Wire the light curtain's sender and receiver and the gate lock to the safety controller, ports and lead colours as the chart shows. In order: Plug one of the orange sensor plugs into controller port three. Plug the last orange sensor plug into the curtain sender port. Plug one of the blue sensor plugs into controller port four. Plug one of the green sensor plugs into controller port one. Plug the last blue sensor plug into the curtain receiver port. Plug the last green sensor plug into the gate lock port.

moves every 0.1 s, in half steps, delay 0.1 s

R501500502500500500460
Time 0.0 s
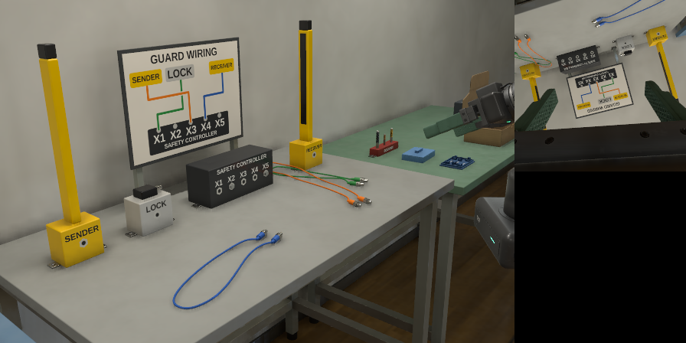C518 R583560490432548555431483430110e656481525

R494502514501504496460
R482506532505510488460
R470512550507516481460
R467516561507522475460
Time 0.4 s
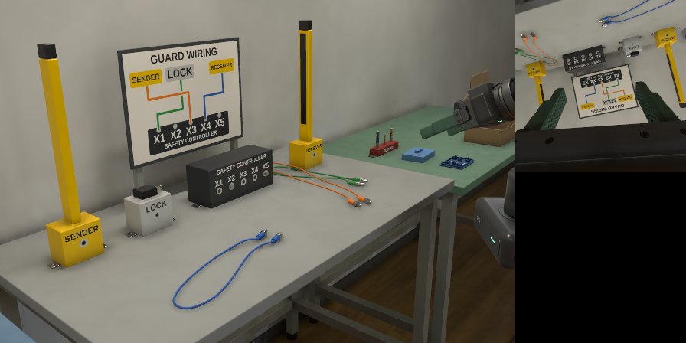C518 R580561495437550560427489433076e655481525

R469516567507522473460
R470516569504522472460
R472516570504522470478
R476516569501522468500
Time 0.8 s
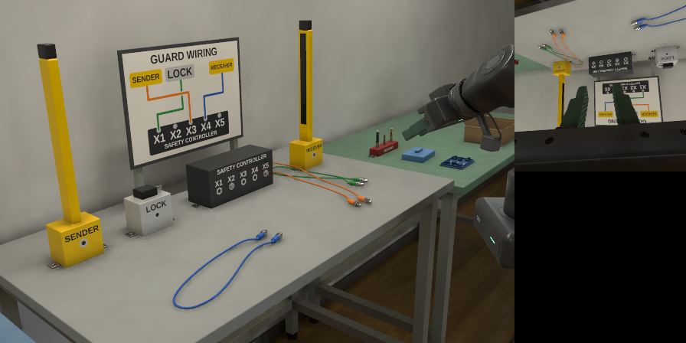C518 R573565509460558571416508446030e648482525

R480516570500520469500
R483516571498520469500
R484516569494520471500
R486518568491520469500
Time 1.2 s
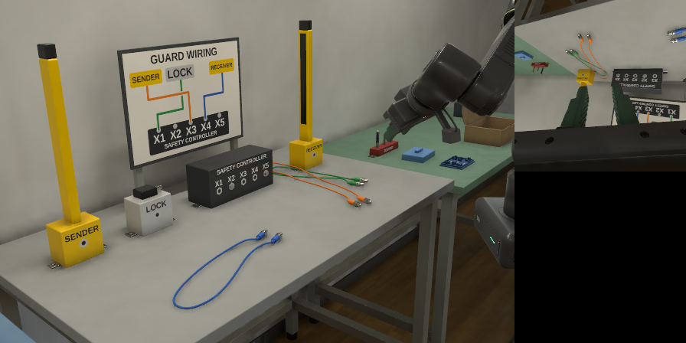C518 R568569525489566574413530461029e639483527

R488516568489518470500
R490516567486516471500
R494514566484516471500
R496514566482516472500
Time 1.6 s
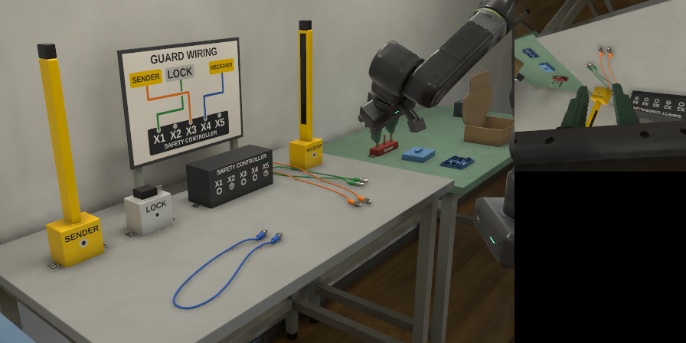C518 R566573539514573567417546468029e631485531

R495514564478516473500
R497514563476514475500
R499512563475514478500
R499512563474514480500
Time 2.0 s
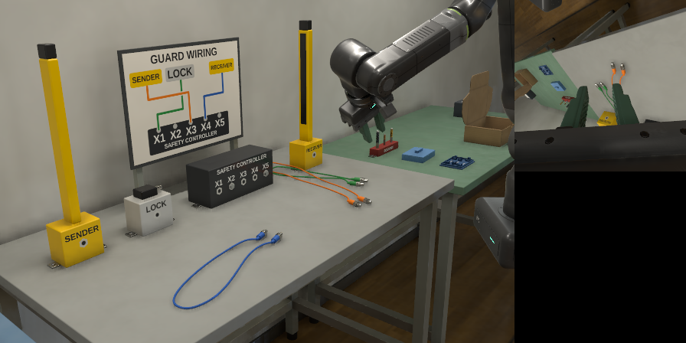C518 R565576551533578553423555468029e625486536

R498512561470512482500
R500510560468512484500
R501508562467512486500
R501508562466510491500
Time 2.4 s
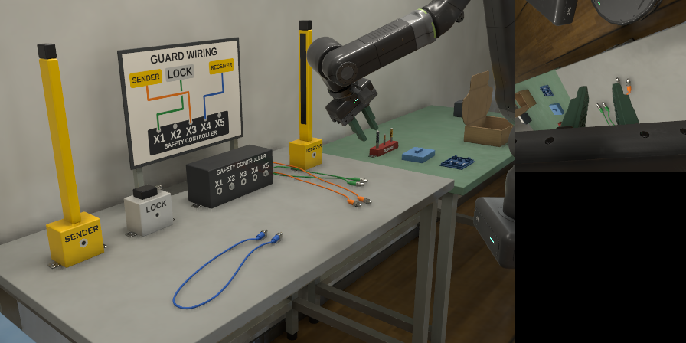C518 R564578564548582530427557463029e619488544

R503508562465510493500
R503506562465508495500
R503504563465508500500
R503502563463508502500
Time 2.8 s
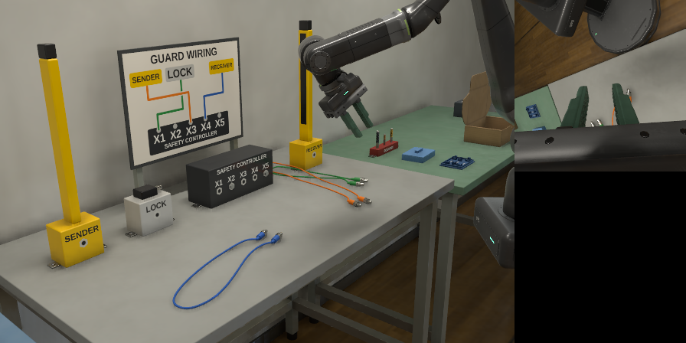C518 R564580579554584501426548452029e613490557

R506502565464508506500
R506502565465508508500
R508500564466508512500
R508498566466506514500
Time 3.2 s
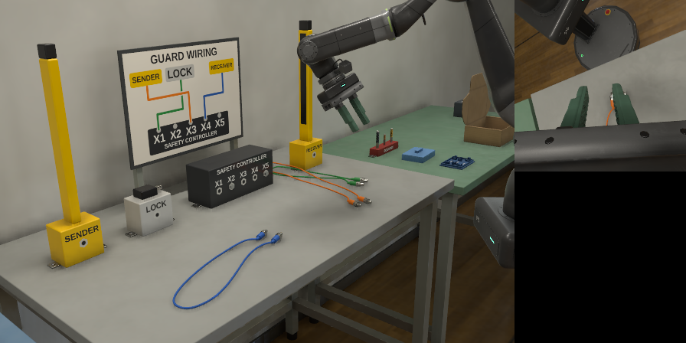C518 R565581592549584478422532447029e612492566

R511496568469506517500
R510496566472506518500
R512494557476504517500
R511494547482504516500
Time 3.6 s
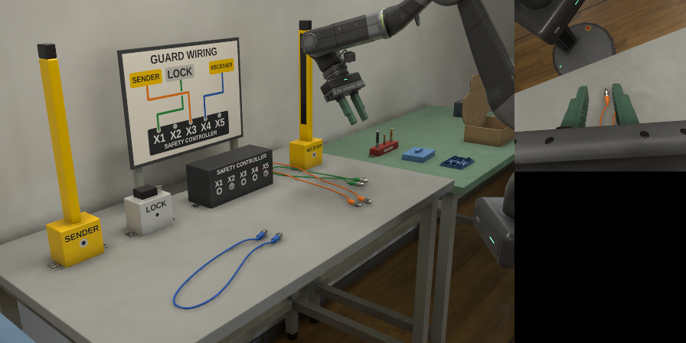C518 R567580606537582457417510446029e613494578

R508496529489502512500
R505498511
hold
R501498498500500500500
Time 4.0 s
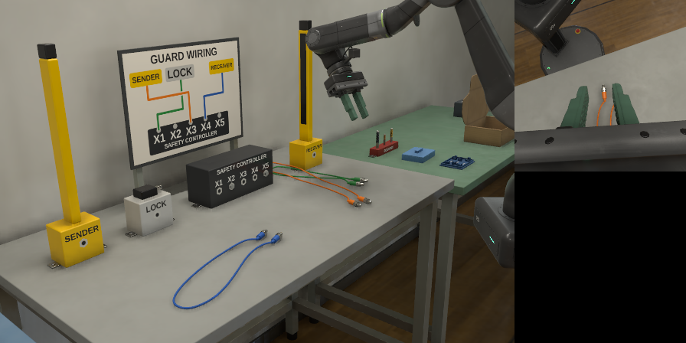C518 R568580612532581451416500446029e614495584

hold
R501502498
R501512498e500512500
R501524498e500526500
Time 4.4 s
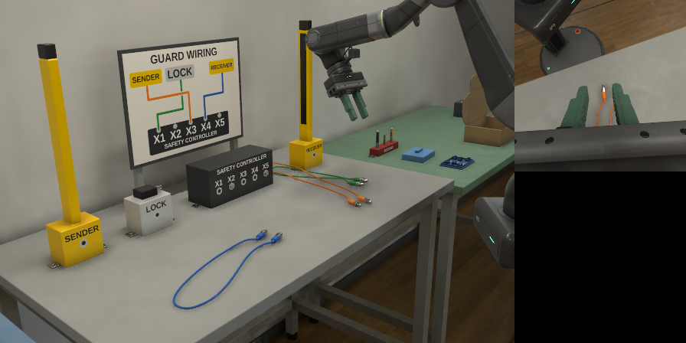C518 R568580612532581450416500446029e614495584

R501534498e500538500
R501542498e500542500
R503552497e498544501
R503548497e498544501
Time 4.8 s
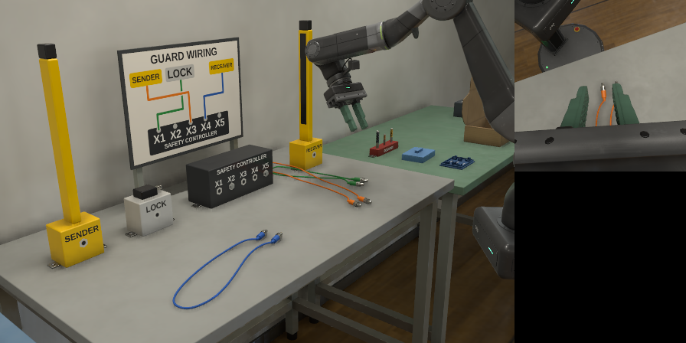C518 R568589612532581450416500446029e614502584

R501544498e498544501
R501540498e500542500
R502540499e500542500
R502540499e500542500
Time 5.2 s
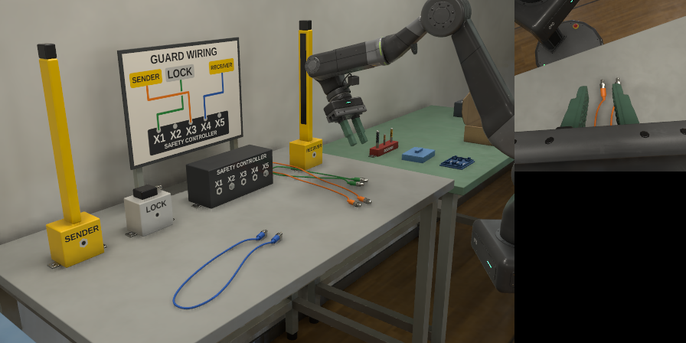C518 R568600612532581450416500446029e613514585

R501538498e500542500
R501538498e500542500
R503538497e500542500
R504542499e500542500
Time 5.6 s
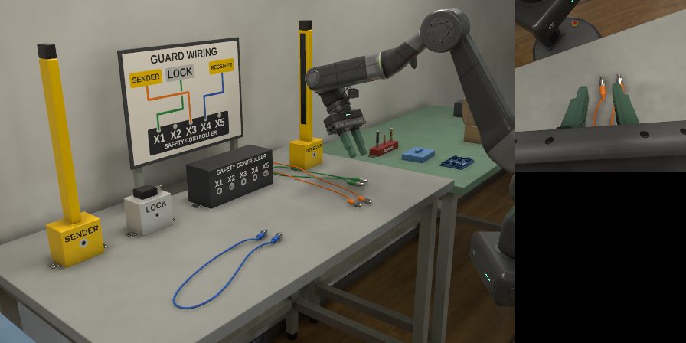C518 R568608612532581450416500446029e613520585

R502540499e500542500
R501540498e500542500
R501540498e500542500
R501540498e500542500
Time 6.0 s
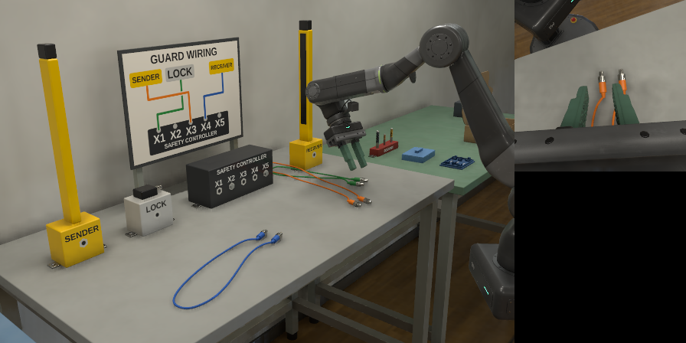C518 R568617612532581450416500446029e613530585

R501536498e500542500
R501528498e504540499
R502516499e504526499
hold
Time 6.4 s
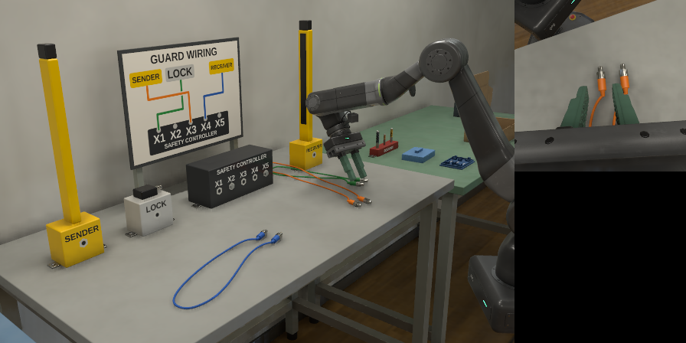C518 R568624612532581450416500446029e614540584

hold
R501500498
hold
hold
R504512491
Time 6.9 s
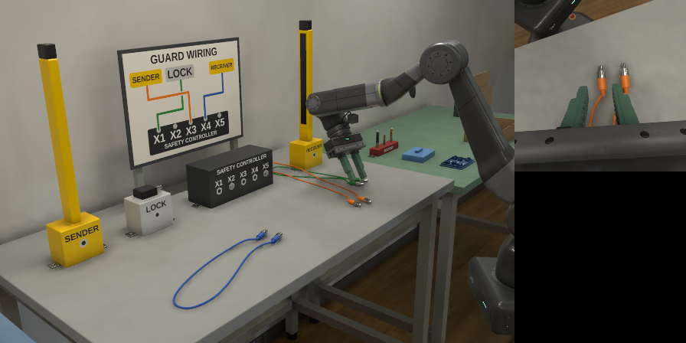C518 R568624612532581450416500446029e614539584

R508526483
R511536480500498500500
R511538480
R511536480
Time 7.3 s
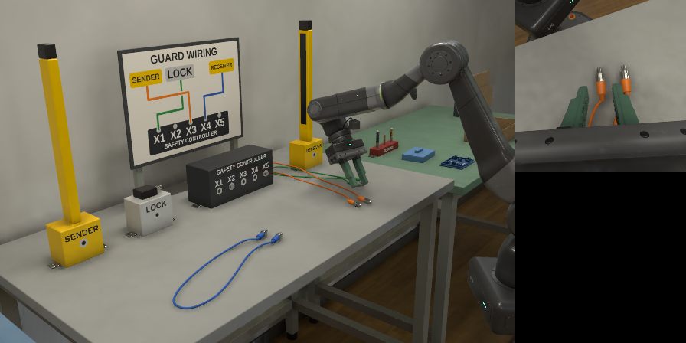C518 R569630609532581451416500445029e613540584

R510532485
R507526490
R506518492
R505510495
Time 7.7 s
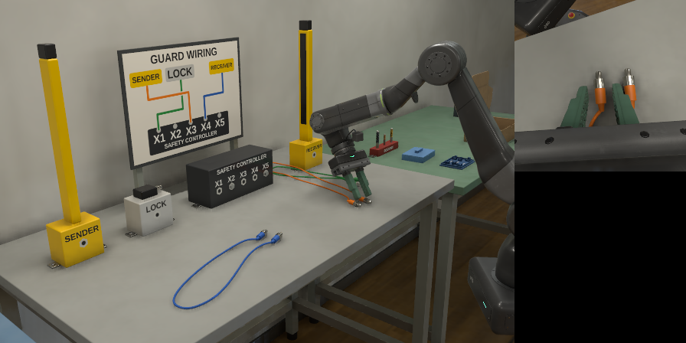C518 R571637606532581451416500445029e612540583

hold
hold
R499498498500500500471
hold
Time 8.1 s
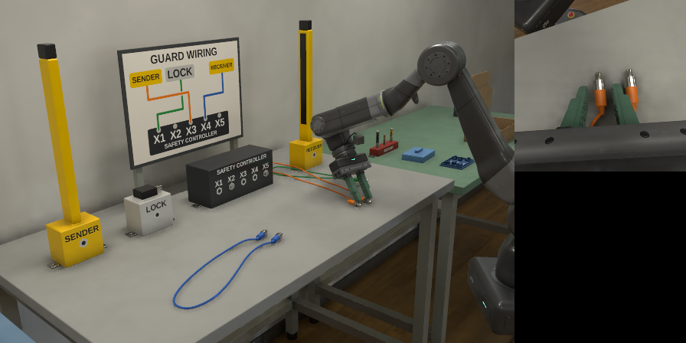C518 R571638605532581451416500445029e612540583

hold
hold
hold
hold
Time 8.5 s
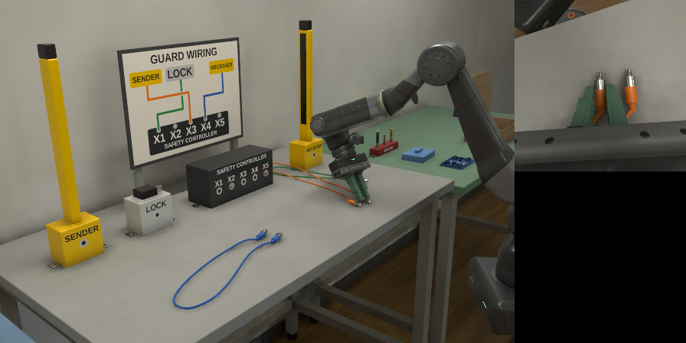C518 R571638605532581451416500445013e612540583

hold
hold
hold
hold
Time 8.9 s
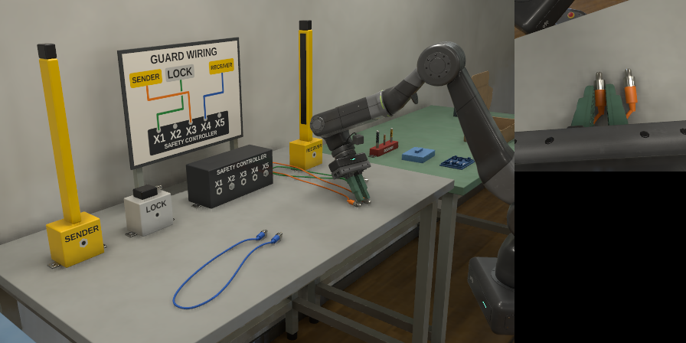C518 R571638605532581450416500445013e612540583

R503498497
hold
hold
hold
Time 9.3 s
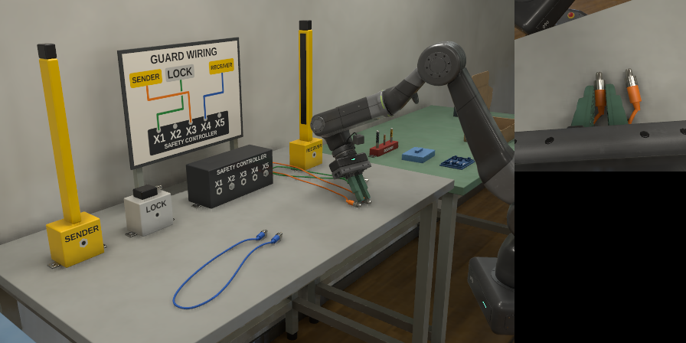C518 R571638605532581451416500445013e612540583

hold
hold
hold
R498476499500502500500
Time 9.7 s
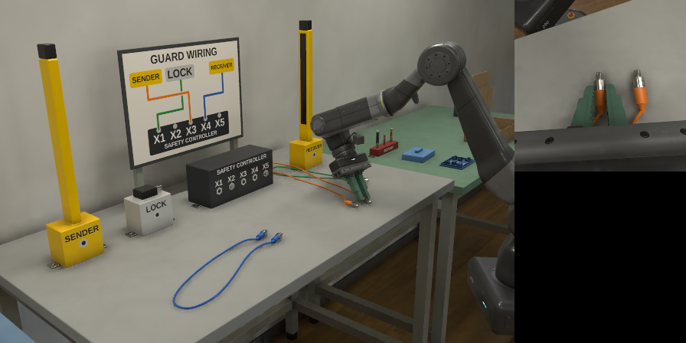C518 R571638605532581451416500445013e612540583

R493456498500506500500
R491456498502518499500
R487466497500528500500
R482468497500534500500
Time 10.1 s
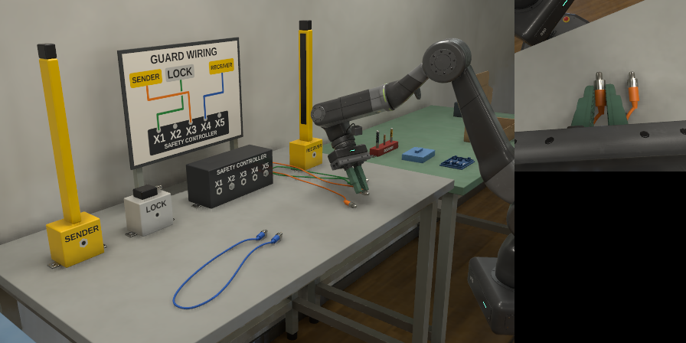C518 R569630605526581447410500456013e616538582

R479468498500538500500
R474472497501538502500
R470474498501538502500
R466478497500538500500
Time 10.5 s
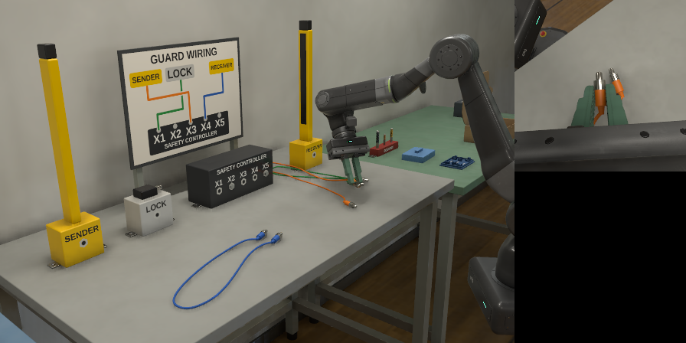C518 R563624605510581442402500483013e620536582

R464482498500538500500
R464486498500538500500
R463488500501538502500
R463490500501538502500
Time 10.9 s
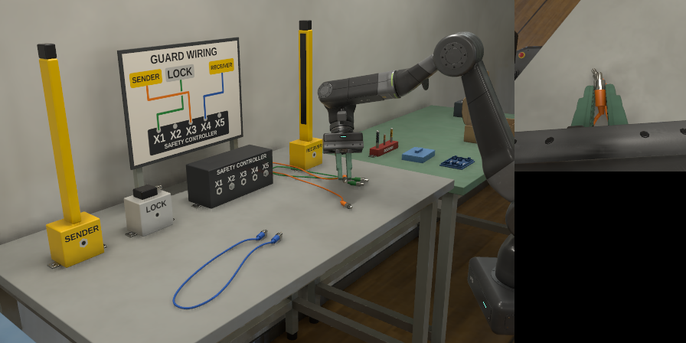C518 R555621605494581442401500511013e622534582

R463492500501538502500
R461494501500538500500
R461496501500538500500
R461498501500538500500
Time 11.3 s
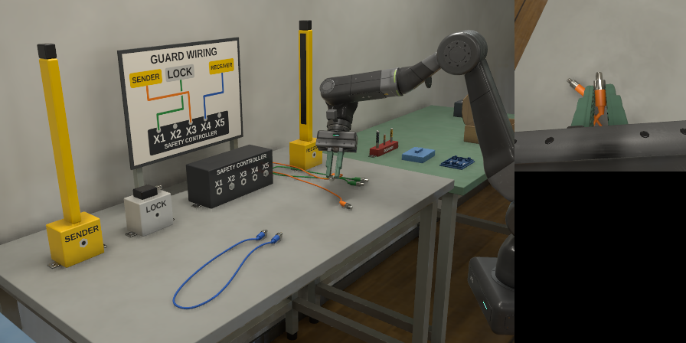C518 R546620605478581446408501539013e623533580

R461498501501538502500
R461500501501538502500
R463500502502538499500
R463502502502538499500
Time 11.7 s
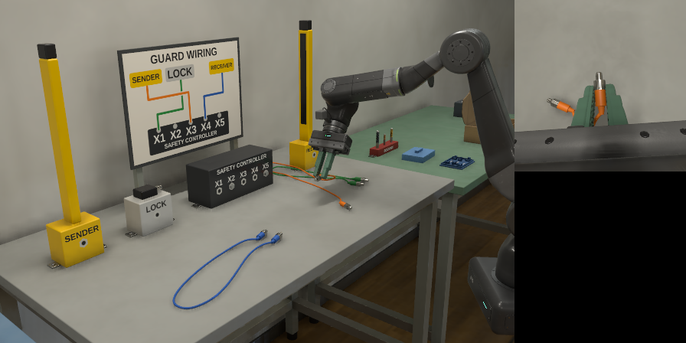C518 R537620606464581455422500563013e624532578

R463502502501538502500
R463502502501538502500
R462500505500538500500
R464500504500538500500
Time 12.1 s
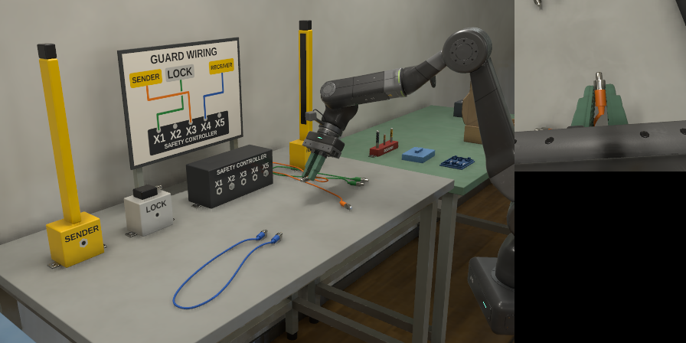C518 R529621607452581467443500582013e624532576

R464502504500538500500
R464502504502538501500
R464502504502538499500
R466500503500538500500
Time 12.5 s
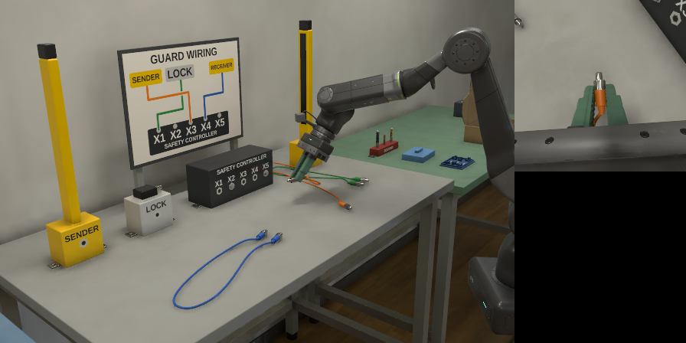C518 R520622608445582482469500595013e623532572

R466502505501538502500
R466502505501538502500
R466502505500538500500
R466504505500538500500
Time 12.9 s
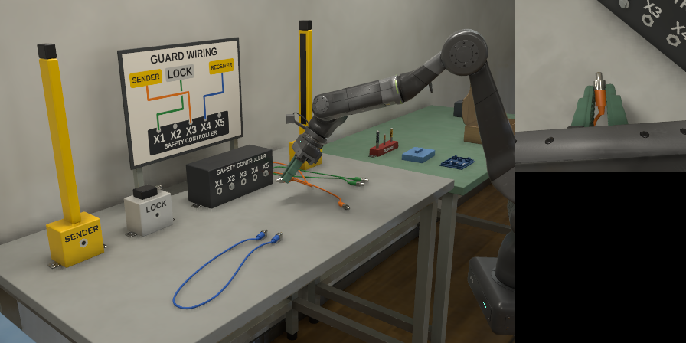C518 R513622609442581498496500600013e619533569

R466506505500538500500
R469504507502540499500
R469504509502540501500
R469506507501538502500
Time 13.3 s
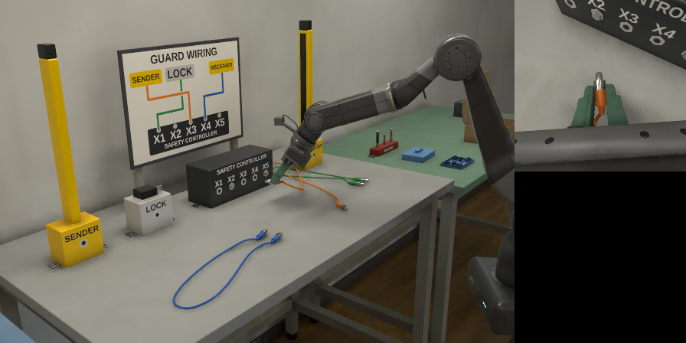C518 R505624611444582515525499597013e613536567

R469508509501538502500
R472510510500538500500
R474512510500538500500
R479514512501536502500
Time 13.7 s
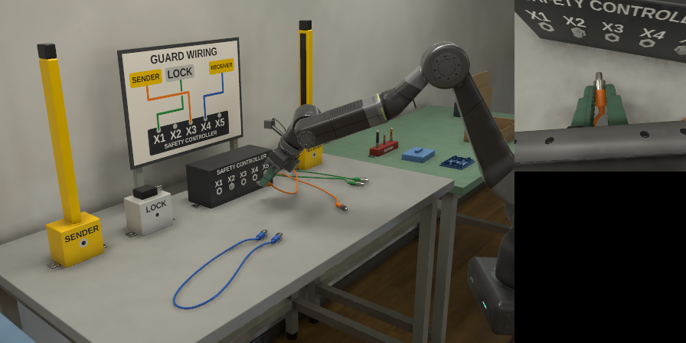C518 R499626613451582530551500586013e606540565

R484516511501530502500
R490514509500524500500
R494510510500520500500
hold
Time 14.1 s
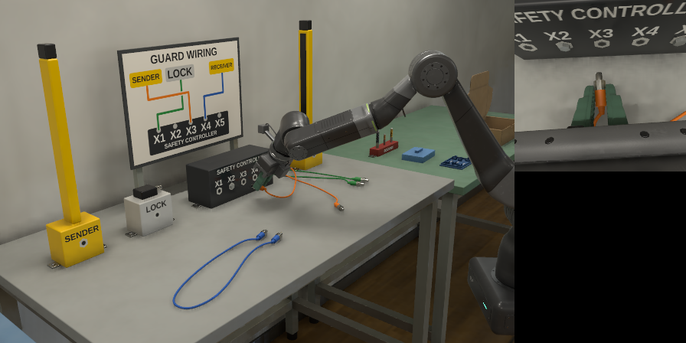C518 R496630615457582539566500575013e600544565

hold
R502498499
hold
hold
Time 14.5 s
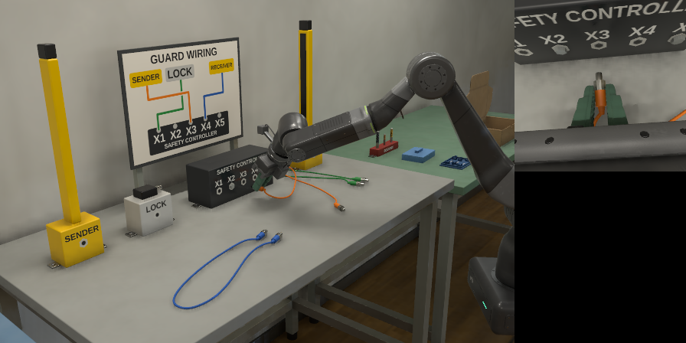C518 R496630616457581539567500574013e600544565

hold
hold
hold
hold
